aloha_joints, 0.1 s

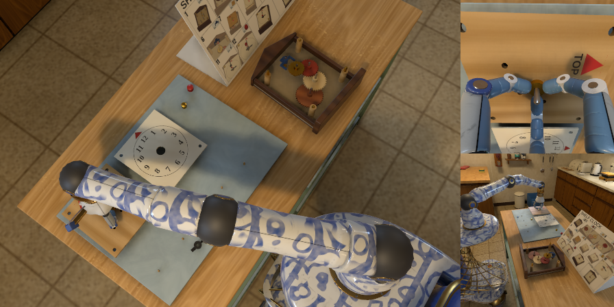R joints -29 70 -24 41 23 73 43, 662 228 40, 0 0 -100, 86 -51 0, 18, tips 0 -18 132, 14 9 132, -15 8 132. Torso joints 515. Base. Camera 210 279 1213, 22 -28 -93, -82 -57 -3
[-0.500, 1.225, -0.415, 0.709, 0.409, 1.266, 0.757, 0.13, 0.000, -0.018, 0.132, 0.014, 0.009, 0.132, -0.015, 0.008, 0.132, 0.515, 0.000, 0.000, 0.000]

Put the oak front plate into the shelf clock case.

[-0.499, 1.183, -0.418, 0.715, 0.400, 1.299, 0.756, 0.02, 0.000, -0.015, 0.131, 0.010, 0.006, 0.130, -0.009, 0.006, 0.129, 0.515, 0.000, 0.000, 0.000]
